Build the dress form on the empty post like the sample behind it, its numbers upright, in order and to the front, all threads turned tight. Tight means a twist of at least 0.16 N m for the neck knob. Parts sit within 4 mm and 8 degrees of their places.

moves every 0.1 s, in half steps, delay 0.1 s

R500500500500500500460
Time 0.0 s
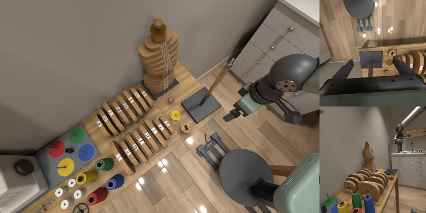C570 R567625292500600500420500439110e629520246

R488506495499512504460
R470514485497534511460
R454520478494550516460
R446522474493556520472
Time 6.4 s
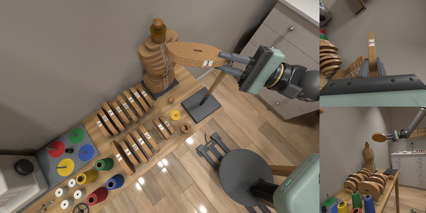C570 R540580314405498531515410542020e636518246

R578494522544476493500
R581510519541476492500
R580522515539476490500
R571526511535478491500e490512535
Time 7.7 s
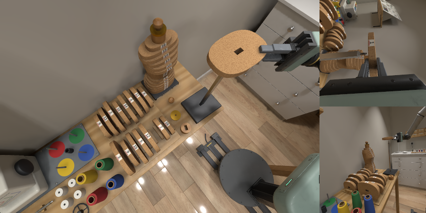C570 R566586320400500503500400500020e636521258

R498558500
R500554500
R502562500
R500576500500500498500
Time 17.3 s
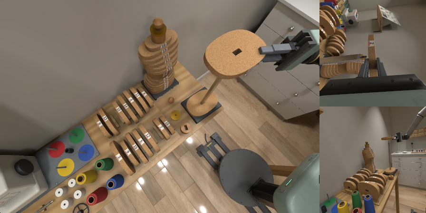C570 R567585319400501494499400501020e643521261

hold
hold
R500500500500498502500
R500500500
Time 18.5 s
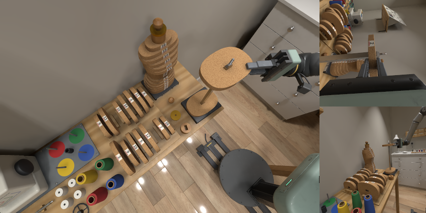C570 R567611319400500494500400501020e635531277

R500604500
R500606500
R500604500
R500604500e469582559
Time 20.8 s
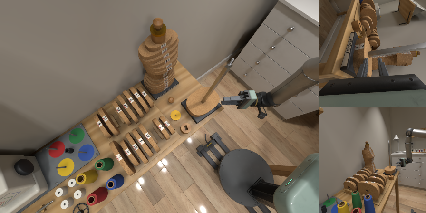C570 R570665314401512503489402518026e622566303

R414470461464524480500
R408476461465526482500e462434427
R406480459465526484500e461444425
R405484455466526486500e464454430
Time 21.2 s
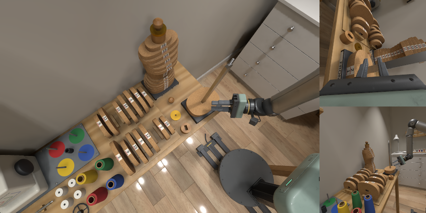C570 R551659306406529515481414547026e614551287

R409486454466528488500e465464434
R408488453469530489500e466472436
R410490450469530493500e464482439
R412492445470530495500e461490440
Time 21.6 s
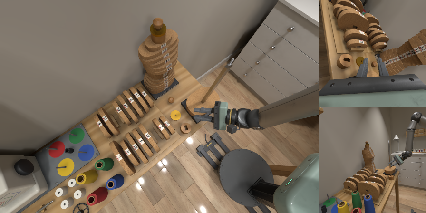C570 R527656294414544527489433573026e606544273

R413494441470530497500e459494440
R415494440471532499500e456502439
R417496438472534503500e454508437
R420498433474534504500e451514436
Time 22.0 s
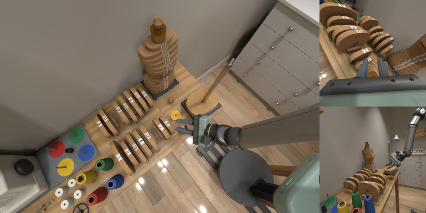C570 R510655282421551535505449586026e596545260

R423500430475534506500e451520434
R425498430476536510500
R427502427478538512500
R428502425478538512500
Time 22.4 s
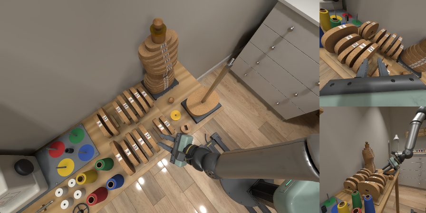C570 R493654266428554545531468589026e585550245

R432506424478540512500
R434508425481542513500
R437512427481544513500
R441514428481542513500
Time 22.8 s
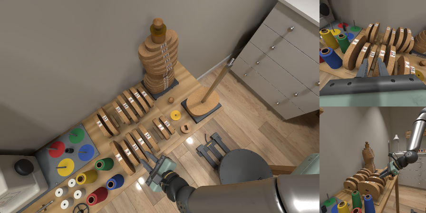C570 R477656249439556557560486579026e575563233

R450514440484536512500
R460512454488528509500
R477506475491516506500
hold
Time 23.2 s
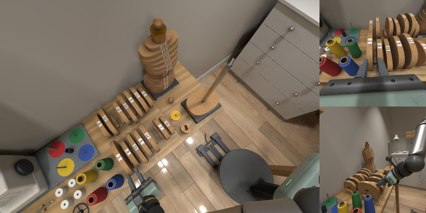C570 R467659236450559564579499562026e569577225

hold
hold
R489510513
R481522525
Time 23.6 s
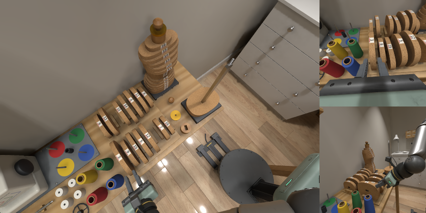C570 R466659237450559564579500561026e568578226

R478526528
R481522523500500500500
R487514515
R496506507500500500475
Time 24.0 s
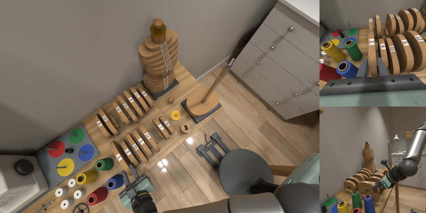C570 R462664242451559564579500561026e566585227

hold
hold
hold
R500494500
R500462500
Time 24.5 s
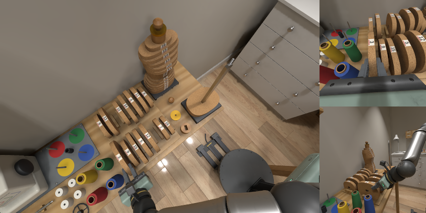C570 R462664243451559564579500561019e566585227

R500426500
R500402502502496501500
R504394507507490504500
R514392517516482504500
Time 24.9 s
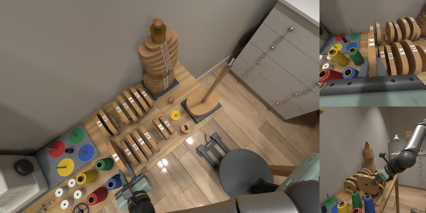C570 R462644243447556564577500564019e571571230

R526398531524476504500
R538410546530474503500
R549420556533474502500
R556430560535474500500
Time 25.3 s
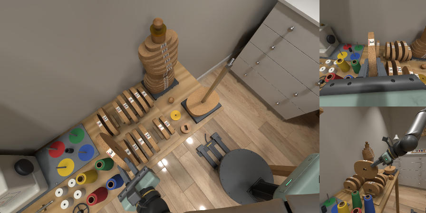C570 R471624253433541562563486576019e583550234

R559436564534476498500
R561440565534478498500
R563442565537476499500
R565444564537476499500
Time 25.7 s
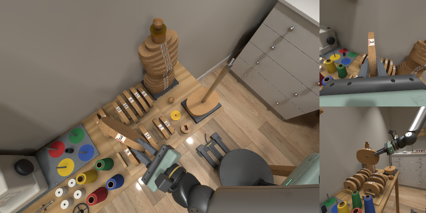C570 R483612265424528558549467580019e598536238

R568444566536478497500
R569446561536480497500
R571448561539480499500
R572450560539480499500
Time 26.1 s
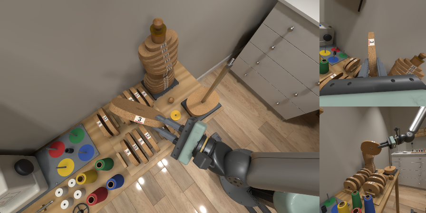C570 R500598281414512549534441573019e613526243

R574452558536480497500
R575454556536482497500
R577456555538482497500
R581458554538482497500
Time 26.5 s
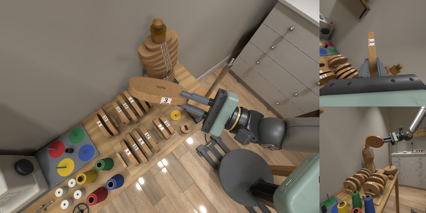C570 R518588294407501538522421557019e627520246

R583462552536482495500
R585468551538482495500
R587476551538482495500
R590488548535482493500e525496510
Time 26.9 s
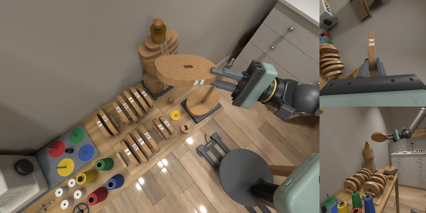C570 R537581306403496524512407534019e638517248

R592498547535480493500e516500517
R591508546533480492500
R590518546531482492500
R579520538529484493500
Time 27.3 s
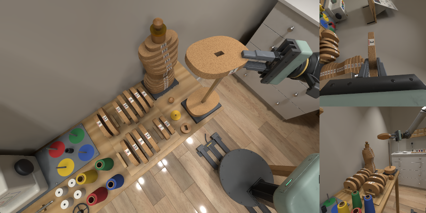C570 R555582315401498511503401514019e641518253

R561520530523486494500
R533512517
hold
hold
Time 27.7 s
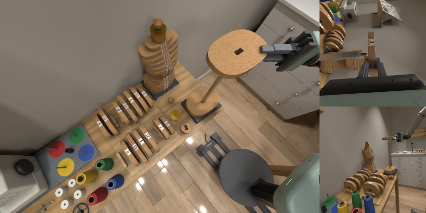C570 R567585320400501502499400500019e642520258

hold
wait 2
R498500500
hold
hold
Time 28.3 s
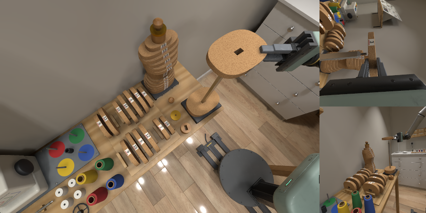C570 R566585320400501503499400500019e642520258

hold
R500524500
R500550500
R500556502
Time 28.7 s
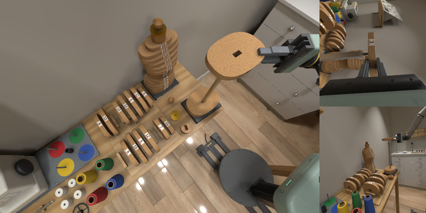C570 R566591320400501503499400500019e640522261

R500550500
R500556500
R500568500
R500582500
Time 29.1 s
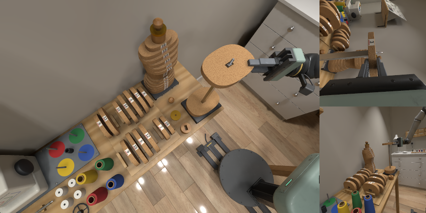C570 R566606320400500503500400500019e635527271

R500594500500502500500
R500598500e458562566
R500600500
R500600500
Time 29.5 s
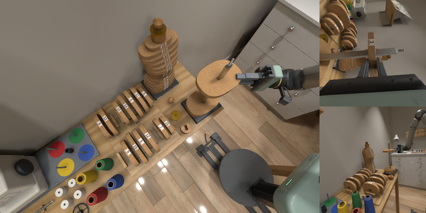C570 R566626320400500503500400500019e626541286

R500600500
R500598500
R500598500e473586550
R500600500e474588544
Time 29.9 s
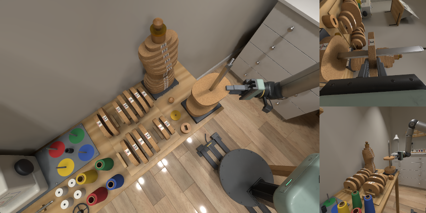C570 R566648320400500503500400500019e620560299

R500594498502500500510e478586538
R500580500500500498507
R500560500
R500532500
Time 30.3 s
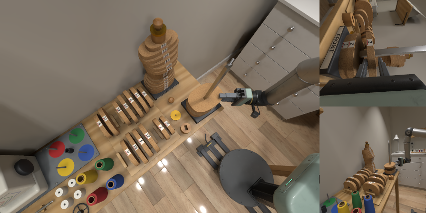C570 R566666320400501503499400500027e617576306

R500510500
hold
hold
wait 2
R536498497
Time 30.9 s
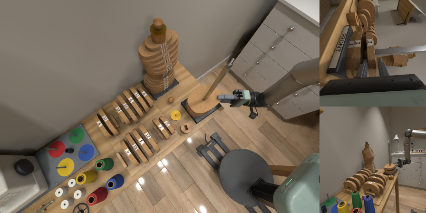C570 R566667320400501503499400500027e617577306

R564492493498502499500e543488516
R532470480484510494500e541450498
R479450464468516487500
R444456456461520485500
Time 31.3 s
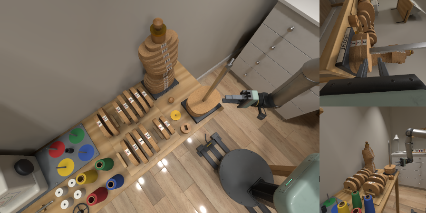C570 R573663317400505509496401509027e623567304

R426472460460522487500
R418482469461524491500
R414488476461526491500
R413492482461526493500e467464450
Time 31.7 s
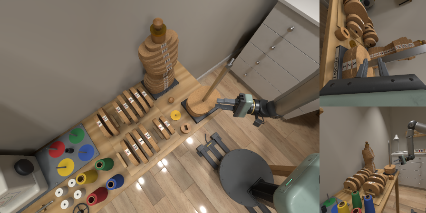C570 R554656308405521524492411544027e617554293

R413494488464528494500e466472453
R414496492464530494500e469478458
R415498496464530496500e470484462
R415498498465532498500
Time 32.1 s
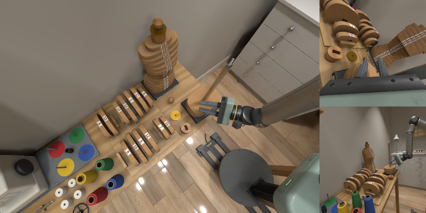C570 R536656306412531535500425566027e610550284

R418498500467534500500
R419500499467534502500
R419502499468534504500
R419504497468534506500
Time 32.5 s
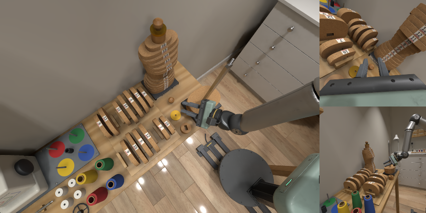C570 R518656306422541547519445581027e602551277

R419506495468534506500
R420506495469534508500
R422508494472536511500
R422510494474538512500
